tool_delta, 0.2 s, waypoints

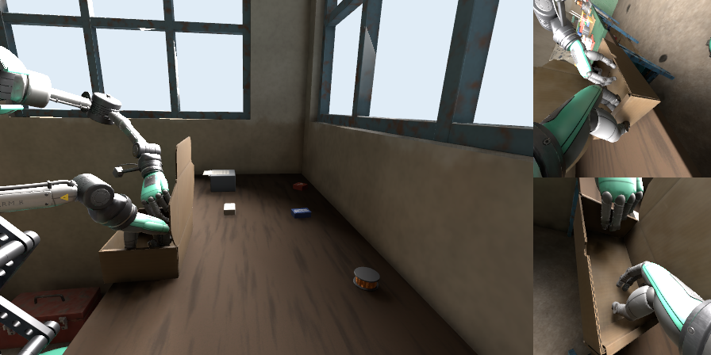R -268 342 535, -1 100 -1, 51 1 86, 30, tips 15 25 124, 24 70 125, 7 69 125, -10 40 66, -21 39 60. L -296 320 708, 37 93 6, -14 -1 99, 5, tips 14 -33 123, 23 -53 124, 5 -53 122, -10 -43 56, -22 -42 51. Base. Camera 360, 0 25 97, 100 -2 0

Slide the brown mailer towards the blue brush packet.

R500497509502500500501t500500500i500499500m500502501r500500500l500500500 L503500511502500500495t502490498i499503499m500502499r499500501l501500501 B500500500
